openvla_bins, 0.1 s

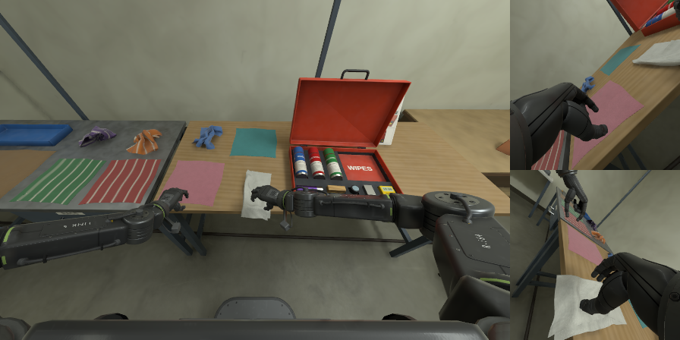R 19 127 643, -26 47 84, -78 -62 10, 43, tips 13 12 105, 18 67 105, 3 68 105, -11 68 102, -23 70 92. L -259 117 628, 5 36 93, -16 92 -35, 15, tips 13 -20 105, 13 -59 105, 5 -37 62, -8 -34 56, -18 -33 50. Base. Head 0 49. Camera 642, 0 -66 -75

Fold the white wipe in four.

128 133 127 134 131 139 139 128 128 128 128 128 128 128 128 128 128 128 128 128 128 128 128 128 128 128 128 128 48 128 128 128 128 128 128 128 128 128 128 128 128 128 128 128 128 128 128 128 128
